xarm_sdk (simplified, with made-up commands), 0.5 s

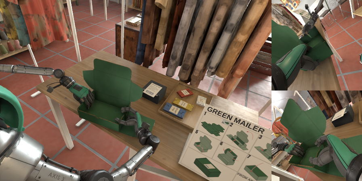R 467 -248 77, -14 97 -19, 99 15 4, 51, tips 20 14 124, 23 82 125, 8 79 125, -9 40 65, -21 39 58. L 446 -22 30, 3 -19 -98, -15 97 -20, 3, tips 16 -44 122, 21 -63 124, 4 -63 124, -12 -63 121, -27 -66 109. Base. Camera 26 -529 714, 68 32 -66, 49 -87 7
right.set_servo_cartesian([467.4, -247.9, 76.8, 167.8, -79.0, 110.4])
right.set_gripper_position(455)
right.move_thumb(19.9, 14.0, 124.5)
right.move_index(23.4, 81.5, 125.4)
right.move_middle(7.7, 79.1, 124.5)
right.move_ring(-9.5, 40.5, 64.5)
right.move_little(-20.9, 39.2, 58.1)
left.set_servo_cartesian([445.5, -22.1, 30.3, -168.7, 0.1, -171.3])
left.set_gripper_position(30)
left.move_thumb(15.6, -44.3, 121.6)
left.move_index(20.8, -62.6, 124.0)
left.move_middle(4.4, -62.8, 124.3)
left.move_ring(-12.5, -63.1, 121.1)
left.move_little(-27.3, -65.9, 108.8)
base.move(0.0, 0.0, 0.0)

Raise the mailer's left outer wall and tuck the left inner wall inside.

right.set_servo_cartesian([466.8, -246.7, 71.4, 170.4, -79.3, 108.0])
right.set_gripper_position(485)
right.move_thumb(15.3, 12.3, 124.3)
right.move_index(23.3, 81.2, 125.4)
right.move_middle(6.0, 82.1, 125.2)
right.move_ring(-9.5, 40.5, 64.7)
right.move_little(-20.6, 39.3, 58.2)
left.set_servo_cartesian([447.2, -23.4, 33.2, -165.5, 0.4, -171.1])
left.set_gripper_position(0)
left.move_thumb(18.6, -67.1, 109.9)
left.move_index(20.4, -49.2, 118.8)
left.move_middle(4.8, -55.9, 120.8)
left.move_ring(-11.9, -58.8, 119.6)
left.move_little(-27.1, -63.7, 108.5)
base.move(0.0, 0.1, 0.0)
